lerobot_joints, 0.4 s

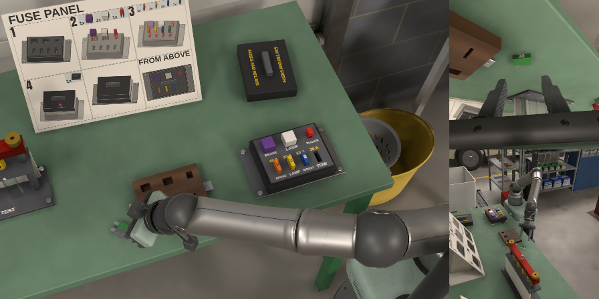R joints 76 -48 132 82 34 26 5, 291 687 879, 44 49 -75, -75 66 0, 47. Torso joints 376. Camera -322 696 2161, 48 -18 -86, -32 -95 2
{"j1.pos": 75.9, "j2.pos": -48.0, "j3.pos": 131.9, "j4.pos": 81.6, "j5.pos": 33.6, "j6.pos": 25.8, "j7.pos": 5.0, "grip.pos": 42, "t1.pos": 375.9}

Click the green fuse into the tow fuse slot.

{"j1.pos": 75.9, "j2.pos": -47.9, "j3.pos": 132.3, "j4.pos": 82.5, "j5.pos": 34.0, "j6.pos": 24.0, "j7.pos": 4.5, "grip.pos": 42, "t1.pos": 375.8}
